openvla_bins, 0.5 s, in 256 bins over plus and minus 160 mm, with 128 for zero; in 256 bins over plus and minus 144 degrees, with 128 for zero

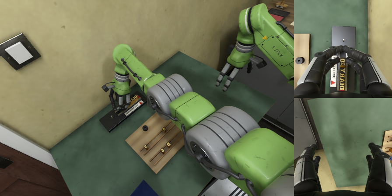R 368 -89 721, 16 60 79, -81 54 -25, 126, tips 18 -74 147, 18 74 147, -18 74 147, -18 -74 147. L -137 38 804, -20 80 56, -66 -53 53, 0, tips 18 5 145, 18 -5 145, -18 -14 146, -18 13 146. Base. Camera 703, -16 -60 -79

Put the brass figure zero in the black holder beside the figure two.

128 128 128 128 128 128 255 128 128 128 128 128 128 128 128 128 128 128 128 132 134 140 128 128 128 0 128 128 128 128 128 128 128 128 128 128 128 128 128 128 128
